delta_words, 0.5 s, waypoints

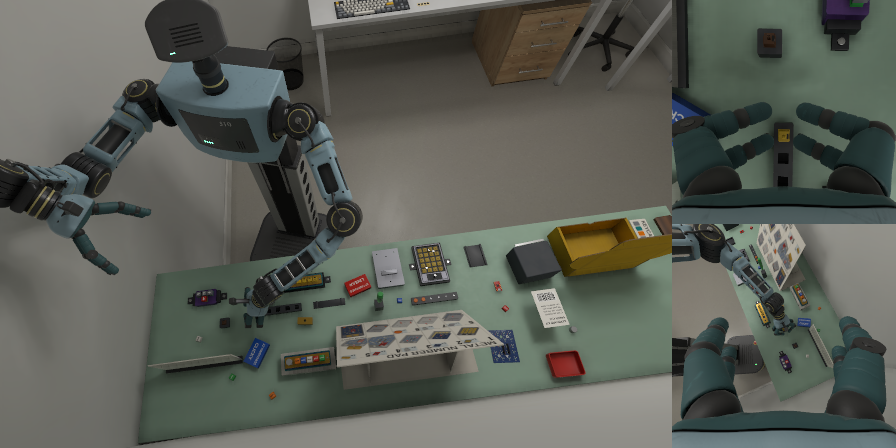R -475 656 310, 63 76 -16, -29 4 -96, 112, tips 19 -66 131, 19 66 131, -19 66 131, -19 -66 131. L -362 1196 290, -48 88 -6, -13 0 99, 20, tips 19 18 109, 19 -18 109, -19 -18 109, -19 17 109. Base. Camera 2055, -6 89 45, 100 6 0

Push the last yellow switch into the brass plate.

R right 0 L left 1 down 21 away 1 cw 1 open 1t500500500i500500500m500500500r500500500 B500500500
